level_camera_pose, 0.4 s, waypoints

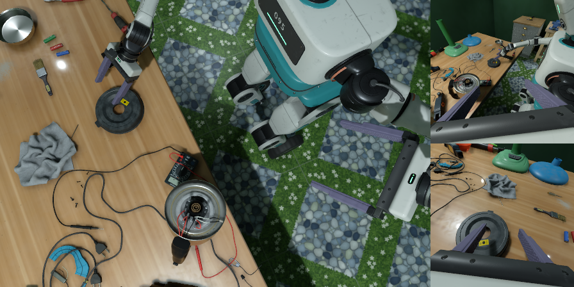R -376 1053 416, -57 71 -43, -63 -3 78, 92. L 244 633 110, -65 63 42, 45 -13 88, 128. Camera 1132, 0 98 21, 100 0 0
R406763354443571457437497578092 L561658277435563542545487588128

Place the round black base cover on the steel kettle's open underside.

R406764354443571459439496579092
